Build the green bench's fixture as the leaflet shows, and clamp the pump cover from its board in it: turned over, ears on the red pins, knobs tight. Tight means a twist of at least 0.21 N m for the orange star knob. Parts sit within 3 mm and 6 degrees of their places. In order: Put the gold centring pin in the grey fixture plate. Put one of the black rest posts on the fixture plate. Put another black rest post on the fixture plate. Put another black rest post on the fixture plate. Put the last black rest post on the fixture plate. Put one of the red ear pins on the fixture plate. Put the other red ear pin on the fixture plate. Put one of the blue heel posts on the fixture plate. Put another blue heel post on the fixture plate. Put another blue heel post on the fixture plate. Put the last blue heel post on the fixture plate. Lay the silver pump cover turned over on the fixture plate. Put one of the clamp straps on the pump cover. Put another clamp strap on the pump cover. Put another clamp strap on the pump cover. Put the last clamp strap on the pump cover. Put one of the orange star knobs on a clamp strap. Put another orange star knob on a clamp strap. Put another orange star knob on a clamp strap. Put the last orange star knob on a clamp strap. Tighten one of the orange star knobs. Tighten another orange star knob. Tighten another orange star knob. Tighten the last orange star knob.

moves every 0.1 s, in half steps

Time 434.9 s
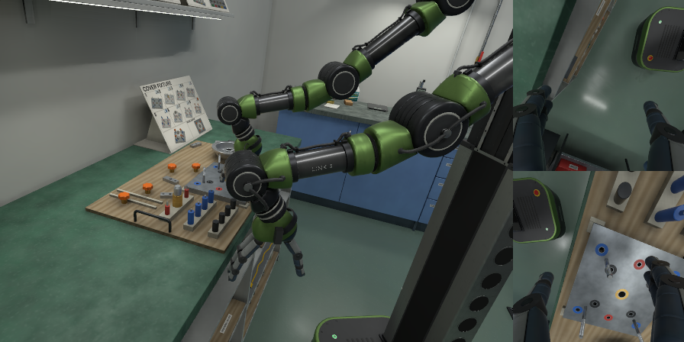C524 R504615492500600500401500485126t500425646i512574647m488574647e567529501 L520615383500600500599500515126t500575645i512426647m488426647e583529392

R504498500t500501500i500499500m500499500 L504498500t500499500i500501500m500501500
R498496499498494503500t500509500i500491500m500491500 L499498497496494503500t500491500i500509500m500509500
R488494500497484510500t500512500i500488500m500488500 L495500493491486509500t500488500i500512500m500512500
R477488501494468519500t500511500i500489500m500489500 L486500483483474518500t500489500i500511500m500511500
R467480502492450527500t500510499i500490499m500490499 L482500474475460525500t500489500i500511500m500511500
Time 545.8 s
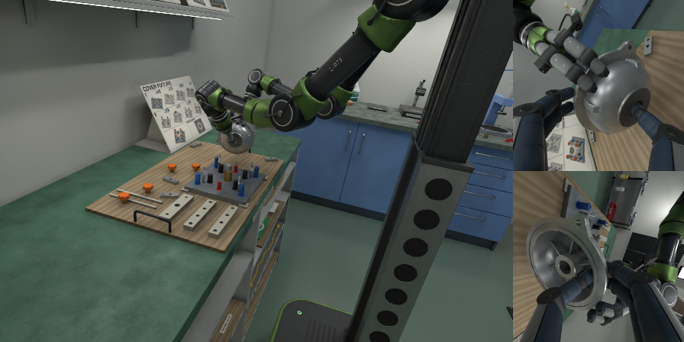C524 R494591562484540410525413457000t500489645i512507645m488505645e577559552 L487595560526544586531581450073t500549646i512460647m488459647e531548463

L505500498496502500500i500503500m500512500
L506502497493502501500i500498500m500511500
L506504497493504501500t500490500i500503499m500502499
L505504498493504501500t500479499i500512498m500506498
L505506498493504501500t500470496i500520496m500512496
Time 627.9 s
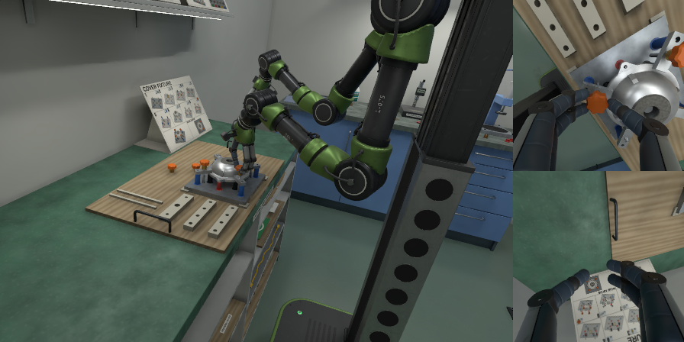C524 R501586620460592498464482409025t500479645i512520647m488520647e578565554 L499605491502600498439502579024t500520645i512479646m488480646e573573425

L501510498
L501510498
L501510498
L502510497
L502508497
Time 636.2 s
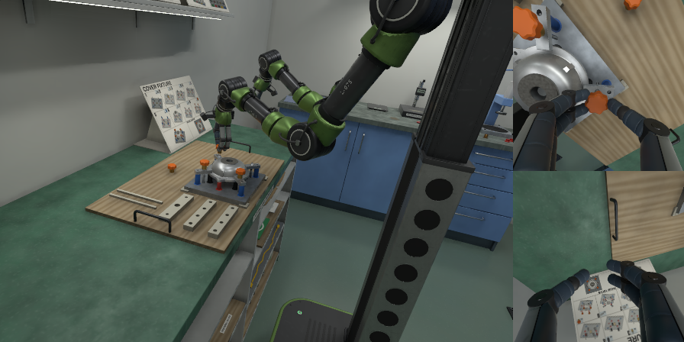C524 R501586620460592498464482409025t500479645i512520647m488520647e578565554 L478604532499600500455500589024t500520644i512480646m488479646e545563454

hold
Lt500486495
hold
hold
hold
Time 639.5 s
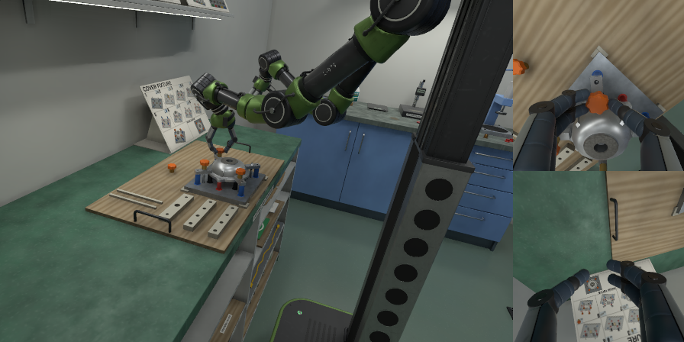C524 R501586620460592498464482409025t500479645i512520647m488520647e578565554 L479608532500600500595500532025t500521645i512480646m488480646e526548468

L502500497t500502500i500497500m500497500
Li500497500m500497500
Lt500501500i500498500
hold
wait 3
L502496497
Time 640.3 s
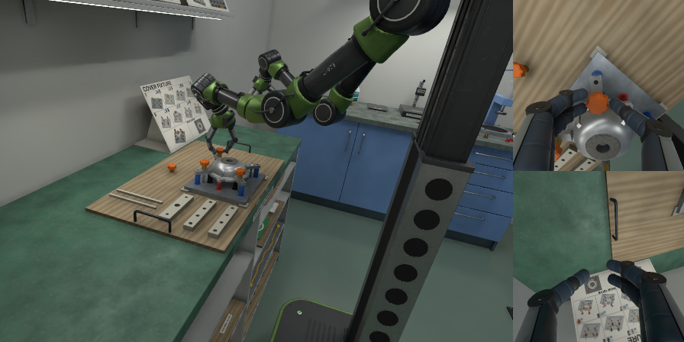C524 R501586620460592498464482409025t500479645i512520647m488520647e578565554 L479608532499600500596501528030t500524645i512476646m488477646e526548468

hold
hold
hold
L495482497500492500500t500504500i500497500m500497500
L487466495500480500500t500505500i500496500m500495500
L472458493500460500500t500505500i500496500
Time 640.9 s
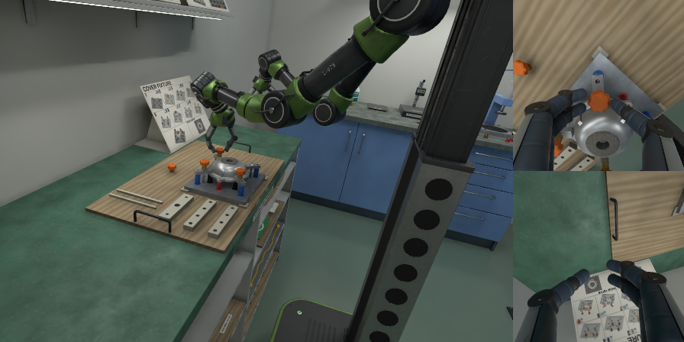C524 R501586620460592498464482409025t500479645i512520647m488520647e578565554 L478606532499600500595501532035t500527645i512474646m488475646e526548468

L458466488500442500500i500497500
L448478487500428500500
L442486486500420500500m500499501
L442494486500418500500
L442496486502418501500
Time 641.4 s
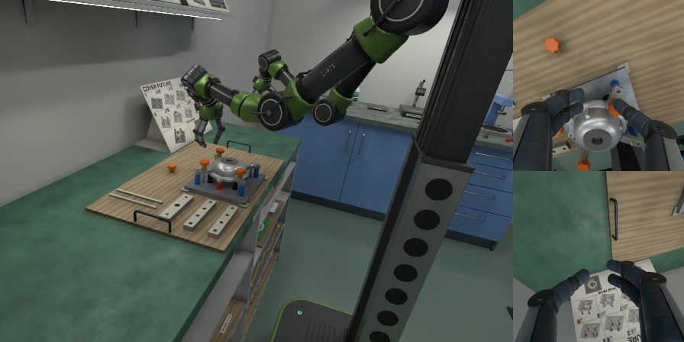C524 R501586620460592498464482409025t500479645i512520647m488520647e578565554 L467601530500600499567501574041t500529645i512472646m488471647e523548464

L442498486502418501500
L442498486502418501500t500501501
L441500487502418501500
L441502487501418503500
L441506487501418503500
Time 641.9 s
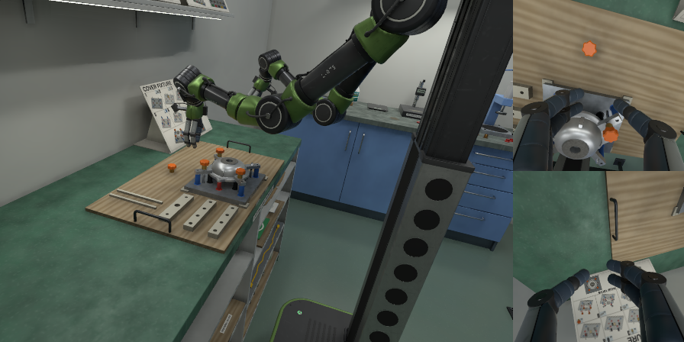C524 R501586620460592498464482409025t500479645i512520647m488520647e578565554 L455601528501600499517501598042t500530646i512472646m488471647e522549460

L442510486501418503500
L442518486501418503500
L442528486501420503500
L443546487499424502500
L450562488499430502500
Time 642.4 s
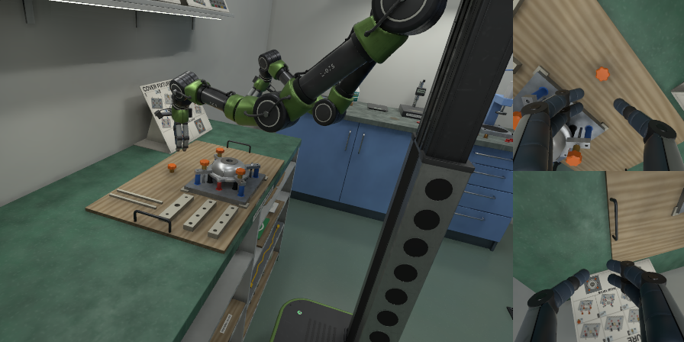C524 R501586620460592498464482409025t500479645i512520647m488520647e578565554 L441606525501600500453501588042t500530646i512472646m488471647e520548461

L464566491499450502500
L482560492501470503500
L494538494
hold
hold
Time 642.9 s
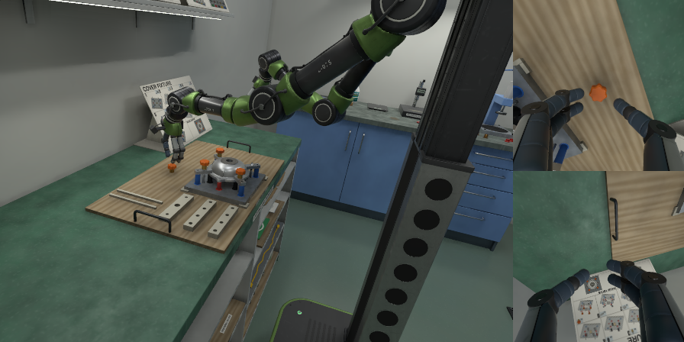C524 R501586620460592498464482409025t500479645i512520647m488520647e579565554 L436617524501600500433500574042t500530646i512472646m488471647e518544463

L504498497
hold
hold
hold
L501516498
L501532498
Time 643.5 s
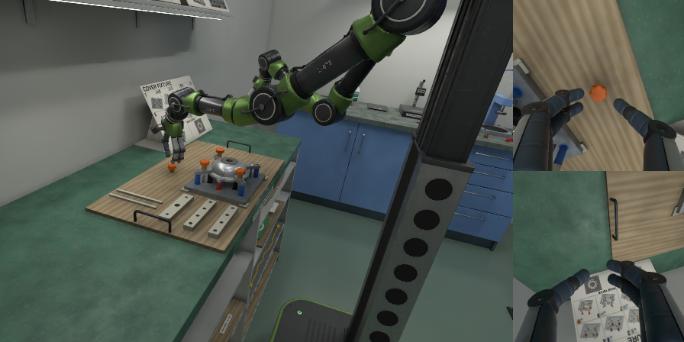C524 R501586620460592498464482409025t500479645i512520647m488520647e578565554 L436618524500600500433500575042t500530646i512472646m488471647e518544463

L503544499
L503542499t500495500i500503501m500505500
L503528499t500488500i500511501m500511500
Lt500493499i500504500m500505499
Li500502500m500503500
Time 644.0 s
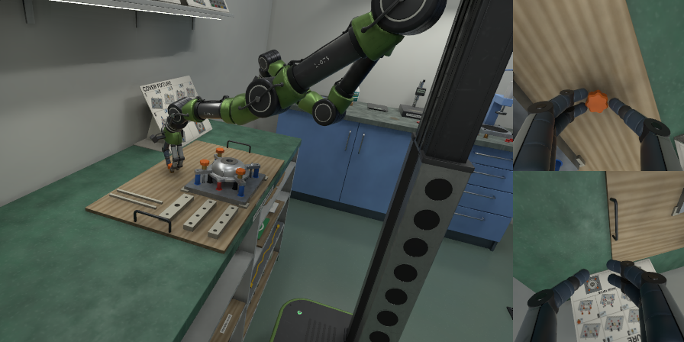C524 R501586620460592498464482409025t500479645i512520647m488520647e578565554 L436626525500600500433500575028t500522646i512477647m488478647e515540465

Lt500496499i500503499m500503499
Lt500487496i500511497m500510497
L502498497t500479492i500517495m500517495
Lt500477490i500520493m500519493
hold
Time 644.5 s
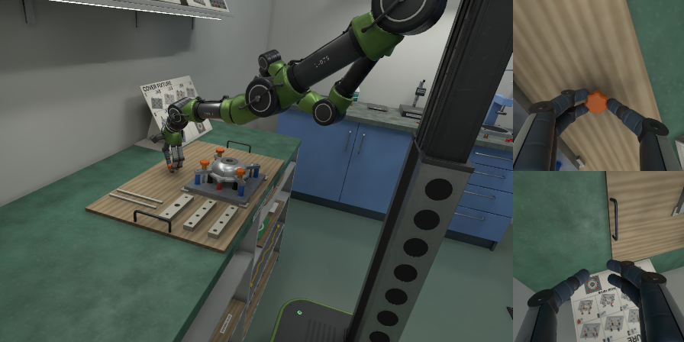C524 R501586620460592498464482409025t500479645i512520647m488520647e579565554 L436626525500600500433500575023t500519644i512478647m488480646e514540465

hold
hold
hold
L504494497
L504478497
L504454497
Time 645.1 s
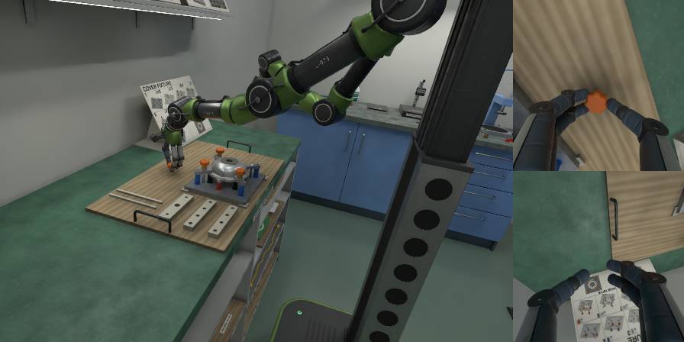C524 R501586620460592498464482409025t500479645i512520647m488520647e578565554 L436624525500600500433500574023t500519644i512478646m488480646e515541465

L504418497
L509390496
L537382495500504500500
L575392494498508499500
L613422494498514499500
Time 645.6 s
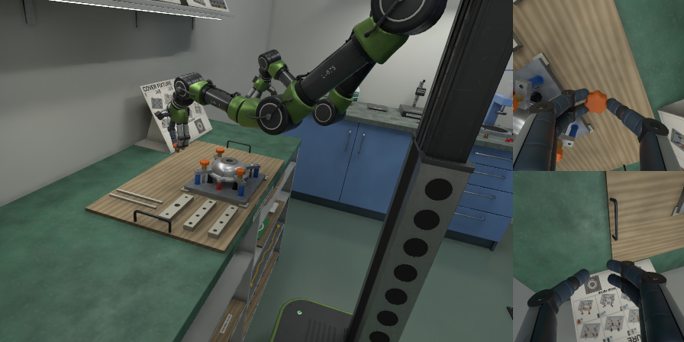C524 R501586620460592498464482409025t500479645i512520647m488520647e579565554 L443603524500600500435500576023t500519644i512478646m488480646e523550460

L638452495498518499500
L651480493498522499500
L655492493499522497500
L655498493499522497500
L654500494499520497500
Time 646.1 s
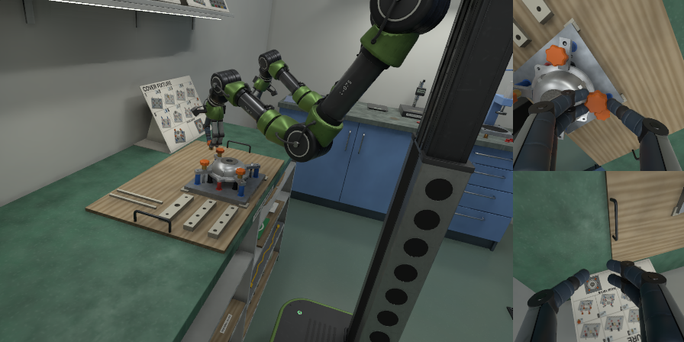C524 R501586620460592498464482409025t500479645i512520647m488520647e578565554 L474598523499600500448500585023t500519644i512478646m488480646e543564452

L653502494501520498500
L648506493501520498500
L636512494501520498500
L622520495499518497500
L594528495499514497500
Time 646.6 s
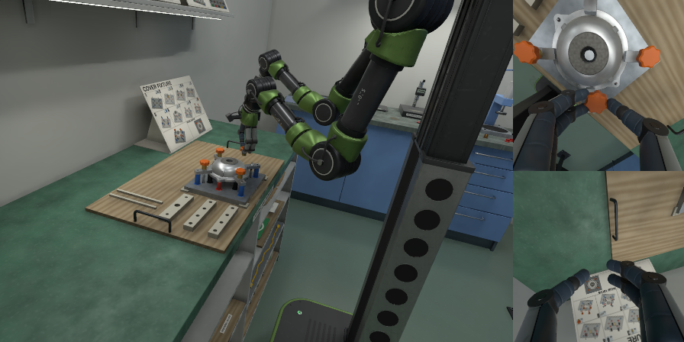C524 R501586620460592498464482409025t500479645i512520647m488520647e578565554 L504600523499600500460500592023t500519644i512478646m488480646e560570442

L562532496
L531526497
L513514498
hold
hold
hold
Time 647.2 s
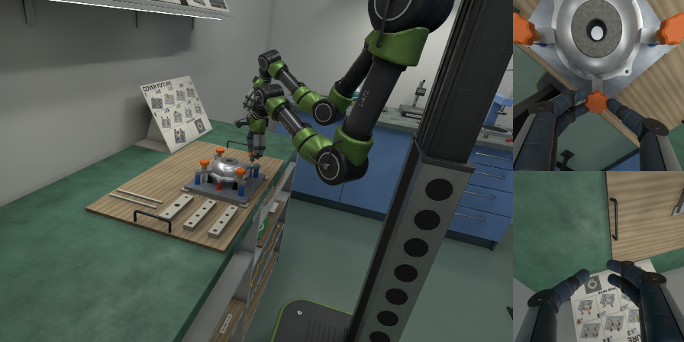C524 R501586620460592498464482409025t500479645i512520647m488520647e578565554 L509605523500600500462500593023t500519644i512478646m488480646e564571438

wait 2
L501500498497502501500
L503502499495500502500
L504504500493500501500
L503506499
L503508499
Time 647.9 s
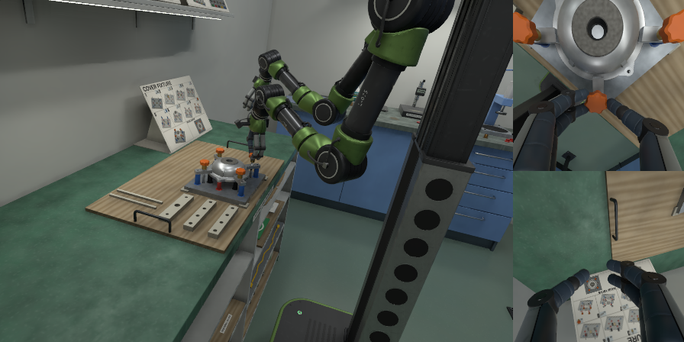C524 R501586620460592498464482409025t500479645i512520647m488520647e578565554 L510605523500600496462503593023t500519644i512478646m488480646e563571439

L501508498
L501510498
L501510498
L502508497
hold
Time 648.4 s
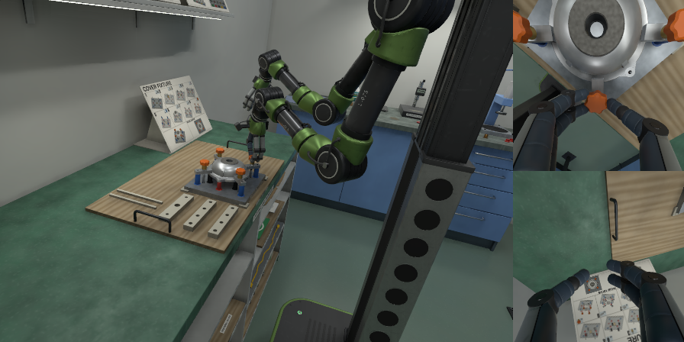C524 R501586620460592498464482409025t500479645i512520647m488520647e578565554 L510608523500600496462504593023t500519644i512479646m488480646e564571439

hold
L502500497500542500500
L505500496500582500500
L505500496500614500500
L506500494502624501500
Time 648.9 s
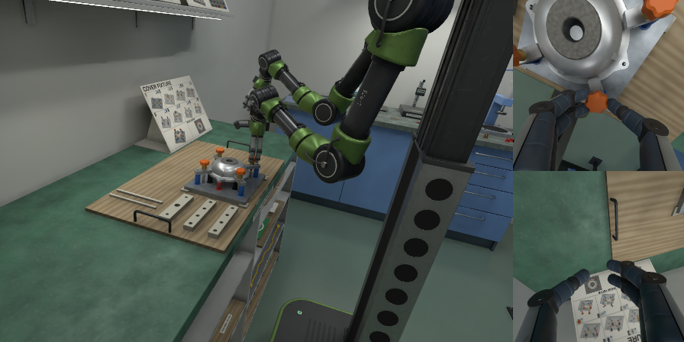C524 R501586620460592498464482409025t500479645i512520647m488520647e578565554 L510608523499600496498504600023t500519644i512479646m488480646e562571440

L506500494500626500500
L504500493501626498500
L504500493501626498500
L504500493501618498500t500484494i500515495m500513496
L503500495500584500500t500495499i500505499m500505499
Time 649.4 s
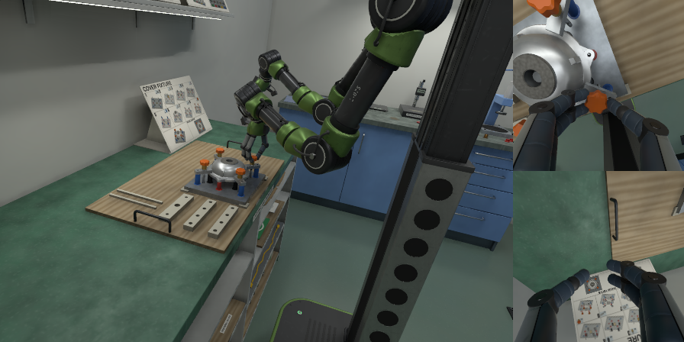C524 R501586620460592498464482409025t500479645i512520647m488520647e578565554 L510608522496600499579504562023t500519644i512478646m488480646e554568447

L502500497498546499500t500501500i500499500m500499500
L502500497t500502500i500498500m500498500
Lt500503500i500497500m500497500
hold
Li500498500m500498500
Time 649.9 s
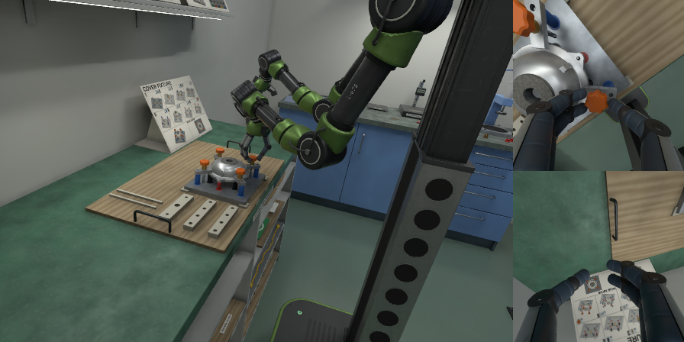C524 R501586620460592498464482409025t500479645i512520647m488520647e578565554 L511608522496600499589504545031t500523645i512475647m488476646e552567449

hold
R502498497499502502500t500496500i500505500m500504500 L501494498502500501500t500502500m500499500
R501496487497508510500t500495500m500505500 L502476497508500507500m500499500
R498494474494518519500i500505500 L502456492512494511500t500503501m500499500
R495494456484532532500 L498454476510472515500
R491496438476544544500 L490464460502448513500
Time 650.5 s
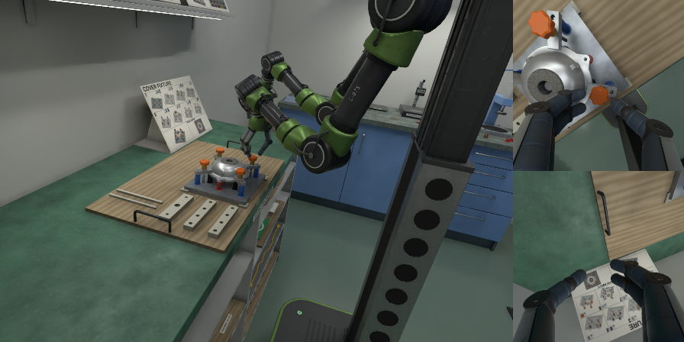C524 R500585615448585498456472415034t500474645i512525647m488525647e581567551 L510602520490599504585507552035t500526646i512474647m488475646e555568446

R488498427467552550500 L485480448495428509500
R487500421463556550500 L481488444494418506500
R486500419458558547500 L479494443495416502500
R484500418452560544500 L479496443498414499500
R482500414448560540500 L481498444502414497500
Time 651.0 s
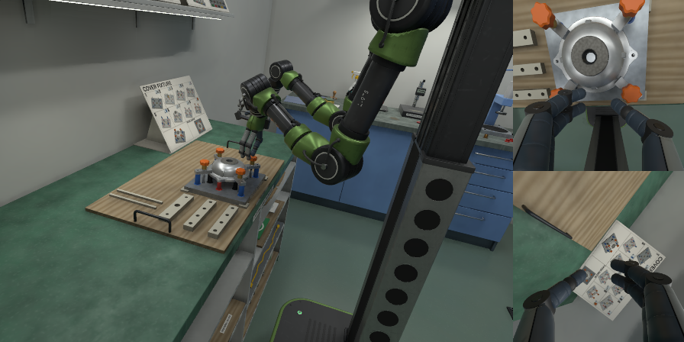C524 R496585599422562505443433452035t500474645i512525647m488525647e593571541 L506600508489599493540511591035t500526646i512474647m488475646e561571438

R480500413446560536500 L482498442505414496500
R482500410442560530500 L482498442507416495500
R482500410440560526500 L480498441510418494500
R480500409436558519500 L481500444512420495500
R478500408437558515500 L484500447512424495500
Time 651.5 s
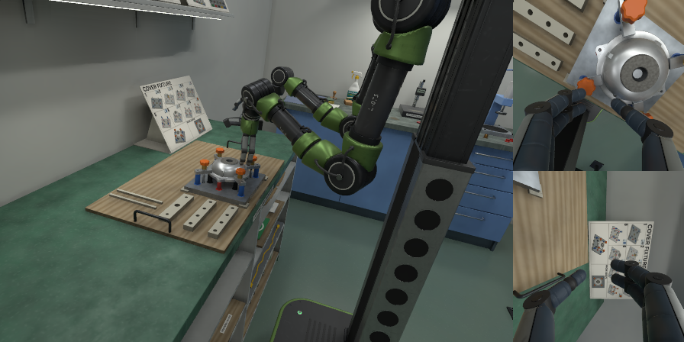C524 R491585580416551518451414512035t500474645i512525647m488525647e600573533 L501600496497600495479504598035t500526646i512474647m488475646e567573430

R477498405434558507500 L487500458512438495500
R477498405435558502500 L491500467509456496500
R477498405433556497500 L495500481505476498500
R475496406432556490500
R474496407434554484500
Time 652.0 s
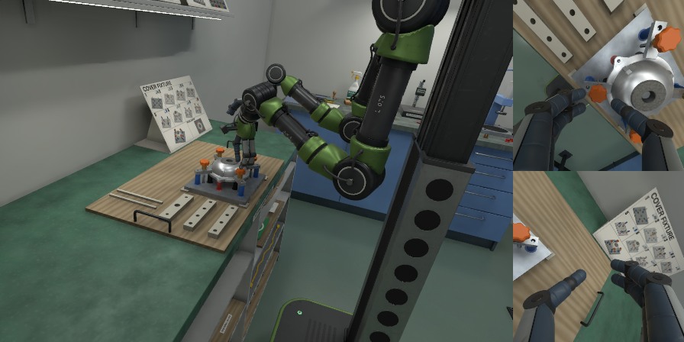C524 R486585559427563526468434569035t500474645i512525647m488525647e598572533 L500600491500600500455500589035t500526646i512474647m488475646e572573426

R474496407435554477500
R475500410437552469500
R475506413440550460500
R476514420445548451500
R477524426451544445500
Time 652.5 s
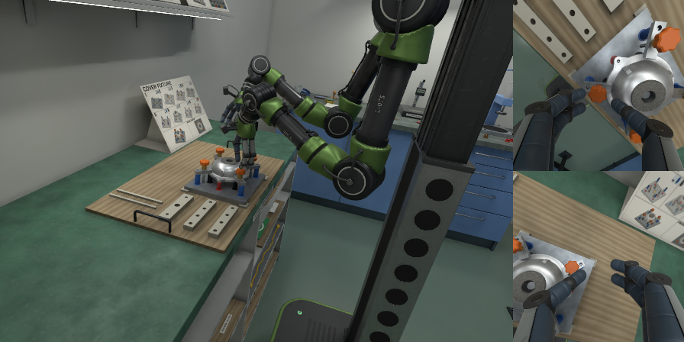C524 R481587541456589516490478597035t500474645i512525647m488525647e583570534 L500600491500600500455500589035t500526646i512474647m488475646e572573426

R479540435458540440500
R481554448466532438500
R487560465476522445500
R495554481485512457500
R500536491491506475500
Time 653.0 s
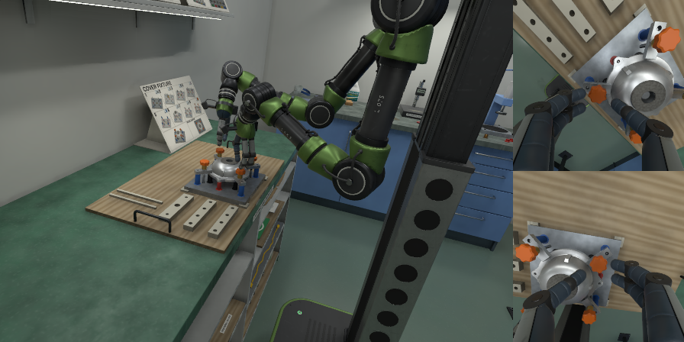C524 R478598532495600502504499600035t500474645i512525647m488525647e565563536 L499600491500600500455500589035t500526646i512474647m488475646e572573425

R502516497
R503504499499500497500
hold
hold
hold
hold
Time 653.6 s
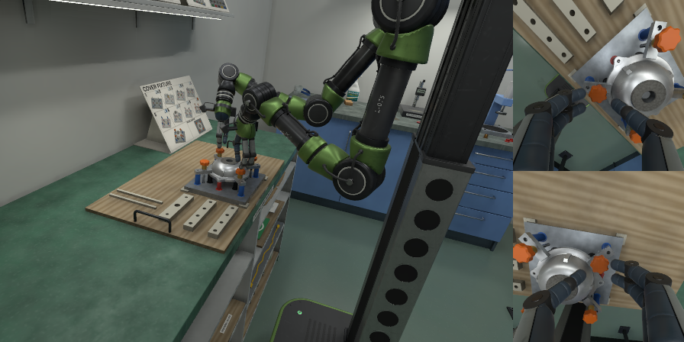C524 R479600531500600500505500600035t500474645i512525647m488525647e563562536 L500600491500600500455500589035t500526646i512474647m488475646e572573425

hold
hold
R502500501 L503500502
hold
hold
R502498501
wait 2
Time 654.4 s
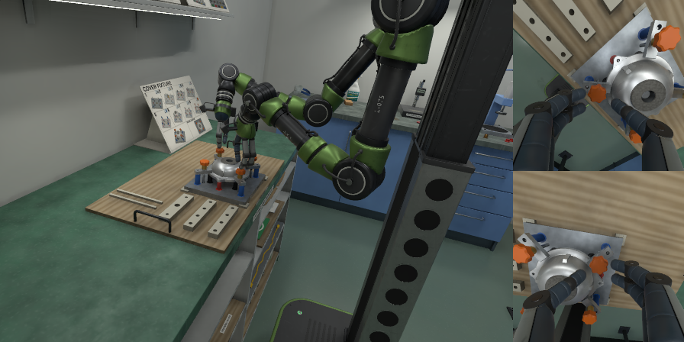C524 R478600532500600500505500600035t500474645i512525647m488525647e563562536 L500600492500600500455500589035t500526646i512474647m488475646e572573425

R503508499500494500500 L503508499500494500500
R503518499500488500500 L502518501500488500500
R503528499500482500500 L502528501500480500500
R500532500500478500500 L500532500500476500500
R500530500500478500500 L501530498500478500500
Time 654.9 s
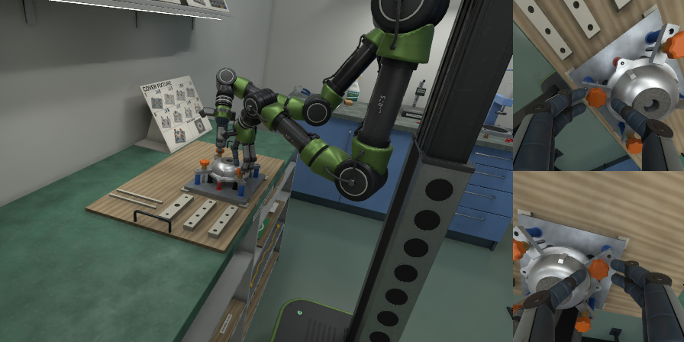C524 R478605532500600500494500600035t500474645i512525647m488525647e562561536 L500605492501600500445500583035t500526646i512474647m488475646e573573425

R501524498500482500500t500504500i500495500m500495500 L503524499500482500500t500495500i500505500m500504500
R503514499500492500500 L503514499501492503500t500494500m500505500
R503506499500508500500t500504500i500495500m500495500 L503506499501508503500i500506500
R502500501502548501500i500498499m500498499 L503502499500548500500t500497499i500502499m500501500
R502500501502590501500t500508498i500495498m500494498 L503500499500592500500t500494497i500505498m500505498
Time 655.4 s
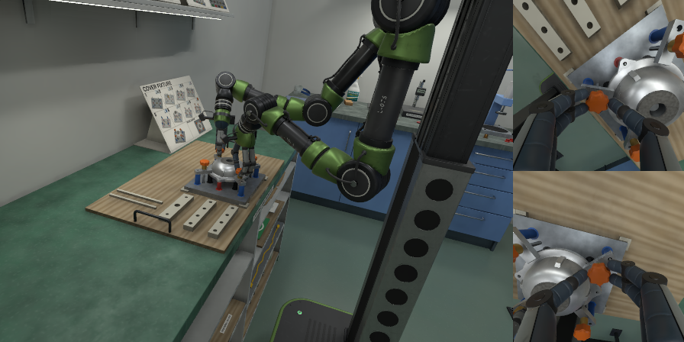C524 R478608532500600501503499600028t500477645i512521646m488521647e563561536 L500608491500600500453500588027t500522646i512478647m488478647e574573424

R502500501500624500500t500513495i500491497m500490496 L503500499500626500500t500490496i500508497m500507498
R500500500499638502500t500511496i500493498m500492498 L503500499502640501500i500506498m500506498
R502498501499642502500t500512496m500492498 L503498499500646500500t500488496i500508498m500507498
R500498500501636503500t500509497i500495498m500494498 L503498499501638498500t500491497i500507498m500506498
R500498500500594504500t500503499i500498499m500498499 L502498501501596498500t500497499i500502499m500502499
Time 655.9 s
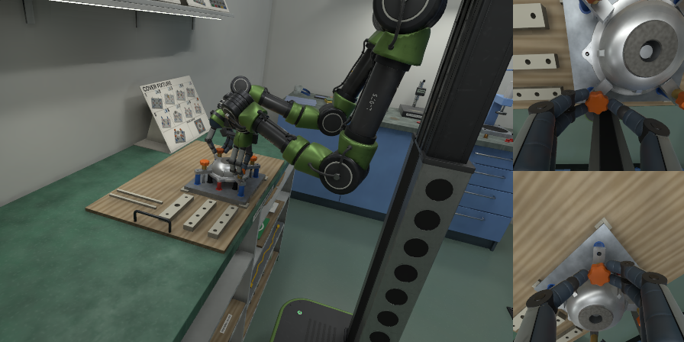C524 R478608532502600500586499552025t500478645i512520646m488520646e576568533 L500608491499600500549501587025t500521645i512479646m488479646e564572430

R500498500501538503500t500499500i500501500m500501500 L502498501501540498500t500501500i500499500m500499500
R503498499501466503500t500497500i500502500m500502500 L500498500500466500500t500503500i500498500m500498500
R503498499502412501500 L500498500500410500500
R503498499500376500500 L500498500500374500500
R503498499500362500500 L500498500500360500500
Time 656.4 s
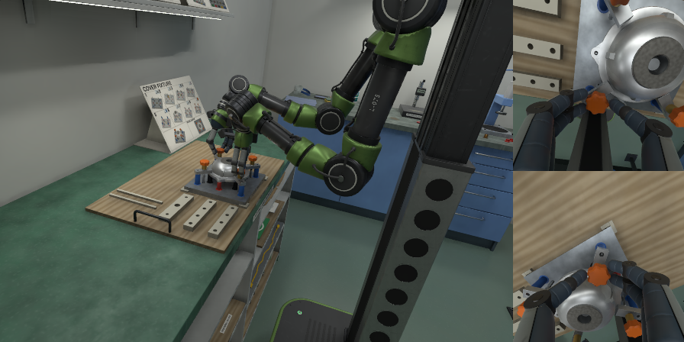C524 R478608532500600501558499581030t500475645i512522646m488523646e574567534 L500608492500600499511501599030t500524645i512477646m488477646e567573429

R501498498498358499500 L500498500500356500500
R503498499498366499500t500498501i500498501m500497501 L500498500502362501500t500497501i500503501m500503501
R503496499498406499500t500504500i500498500m500497500 L502498501503406504500t500497500i500503500m500503500
R503496499498462499500t500512497i500491498m500491498 L502498501503462504500t500488496i500510497m500510497
R501498498498534499500t500522492i500485495m500484494 L504498500501534503500t500480491i500516494m500516494
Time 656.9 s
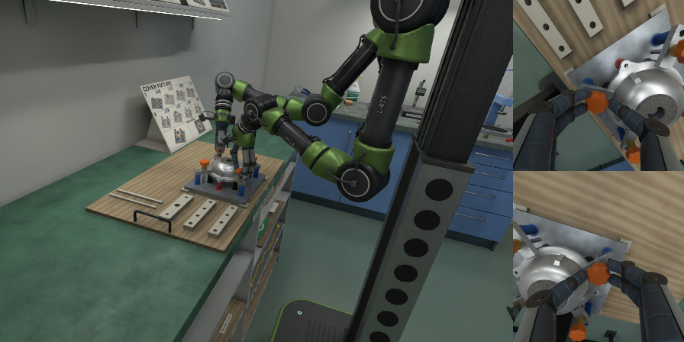C524 R478608532500600501492499600026t500477645i512520646m488520646e562561536 L500608491500600500444500583025t500521645i512479646m488478646e574573424

R500498500500588500500 L504498500500588500500t500483493i500514495m500515495
R502498501500624500500t500517494 L504498500500624500500i500514496
R502498501499638502500t500516494i500488496m500486495 L504498500500640500500
R502498501499642502500t500515495i500489497m500487496 L504498500502646501500t500485494i500513496m500513496
R500496500501636503500t500511497i500492498m500491498 L503496499503638499500t500489496i500510497m500509497
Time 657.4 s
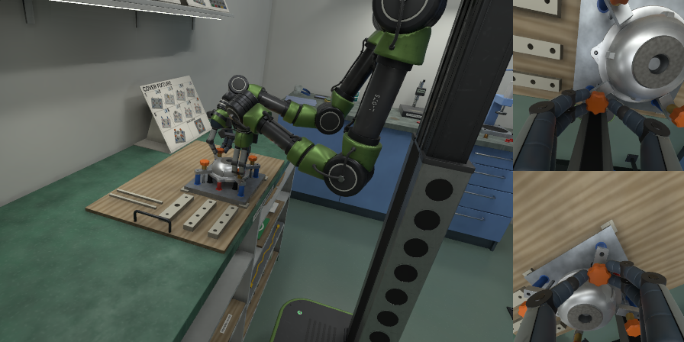C524 R478608532501600500574499567024t500478644i512519646m488520646e574567534 L500608492499600499532501595024t500520644i512479646m488479646e567573429

R500496500501592503500t500504499i500497499m500497499 L503496499503596499500t500496499i500503499m500503499
R500498500501538503500t500499500i500501500m500501500 L502498501501538498500t500501500i500499500m500499500
R501498498501466503500t500498500i500502500m500502500 L502498501500466500500t500502500i500498500m500498500
R503498499500412500500t500498500 L500498500498410499500
R503498499500376500500 L500498500500374500500
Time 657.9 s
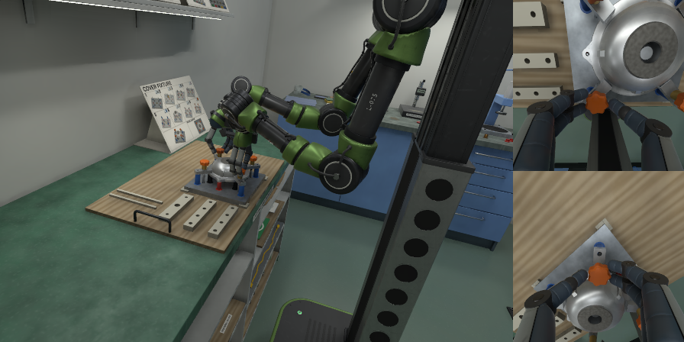C524 R478608532501600501574499568029t500476645i512521646m488522647e577568533 L500608492500600499531500595029t500523644i512477646m488477646e564572430

R503498499498362499500m500500499 L500500500500360500500
R504498497498358499500 L500500500502354501500
R504498497498364499500t500499500i500501500m500500501 L500498500501362503500t500502501i500503500m500503500
R504498497498406499500t500505499i500496499m500496499 L500496500503404504500t500497500
R501498498498462499500t500513496i500490497m500489497 L502496501503462504500t500488497i500510498m500509498
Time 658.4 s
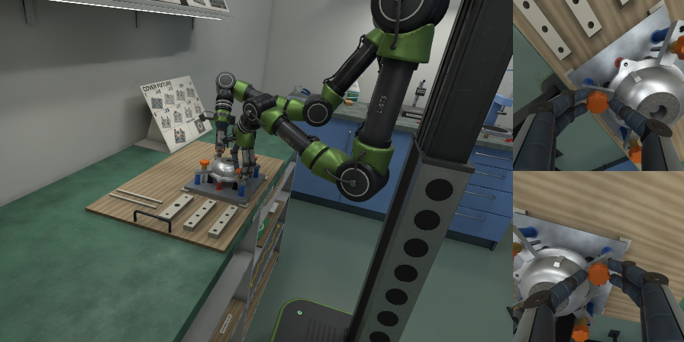C524 R478608532500600501492499600028t500476645i512521646m488521646e563562536 L500608491501600500443501582028t500523645i512478646m488478646e574573424

R500498500498534499500t500521492i500484494m500483494 L502498501501534503500t500480492i500515495m500515495
R500498500500588500500t500520492i500483494m500483494 L503498502499588502500t500480492i500516494m500516494
R502498501500624500500 L504498500500624500500i500517494m500516495
R502498501499638502500i500485495 L504498500502640501500t500483494i500515495m500514496
R502496501499642502500t500518493i500486495m500485495 L503498499503646499500t500484494m500513496
